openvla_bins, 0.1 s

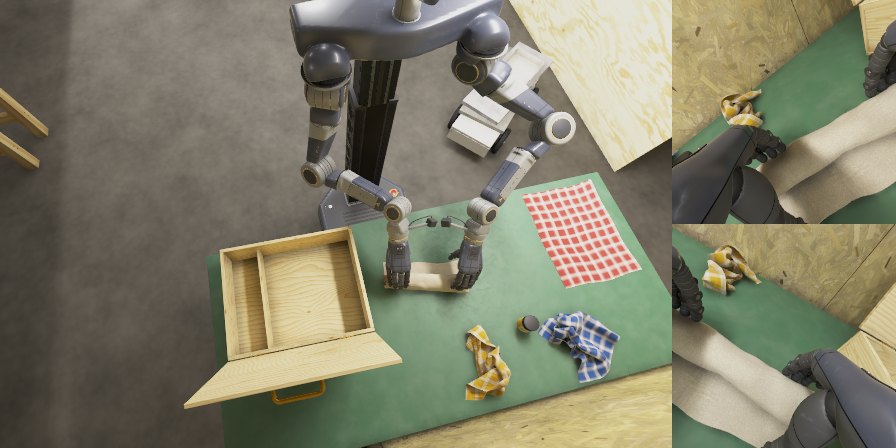R 222 155 1201, 13 48 87, -2 88 -48, 88, tips 15 -5 124, 21 98 125, 4 99 125, -12 99 121, -28 99 105. L 389 158 1200, -14 48 87, 3 -87 49, 88, tips 15 5 125, 21 -98 126, 4 -98 125, -12 -98 122, -28 -99 105. Base. Camera 2060, 0 -39 -92

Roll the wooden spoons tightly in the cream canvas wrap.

128 129 128 128 128 128 234 128 128 128 128 128 128 128 128 128 128 128 128 128 128 128 127 129 128 129 128 128 233 128 128 128 128 128 128 128 128 128 128 128 128 128 128 128 128 128 128
